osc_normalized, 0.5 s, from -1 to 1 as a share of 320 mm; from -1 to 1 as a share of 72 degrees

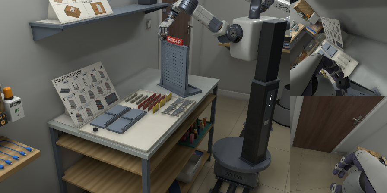R 361 -421 396, 2 4 -100, 100 -4 2, 17, tips 15 31 125, 24 63 125, 6 63 126, -10 40 66, -22 38 59. L 451 461 371, 0 0 -100, 13 -99 0, 22, tips 15 -28 124, 24 -65 126, 6 -64 125, -10 -40 66, -22 -39 60. Base. Camera -1198 1650 791, 78 -48 -40, -53 -85 -2

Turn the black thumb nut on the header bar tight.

[0.000, 0.000, 0.000, 0.000, 0.000, 0.000, 0.65, 0.000, 0.000, 0.000, 0.000, 0.000, 0.000, 0.000, 0.000, 0.000, 0.000, 0.000, 0.000, 0.000, 0.000, 0.000, 0.000, 0.002, -0.002, 0.000, 0.001, -0.440, 0.92, 0.005, -0.039, -0.011, -0.002, 0.016, -0.006, -0.002, 0.013, -0.006, 0.000, 0.001, -0.009, 0.002, 0.000, -0.004, 0.000, 0.000, 0.000]
